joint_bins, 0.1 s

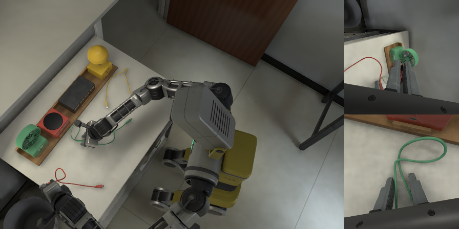R joints 66 6 -77 70 -137 71 -130, 576 33 16, 46 12 -88, 24 -97 0, 27. L joints 66 57 -30 96 72 -82 82, 566 328 312, 70 -25 -67, 52 -45 72, 7. Torso joints 329. Base. Camera 214 473 1516, 0 -42 -91, -96 -27 12

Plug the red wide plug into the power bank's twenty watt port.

128 128 128 128 128 128 128 56 128 128 128 128 128 128 128 0 128 128 128 128
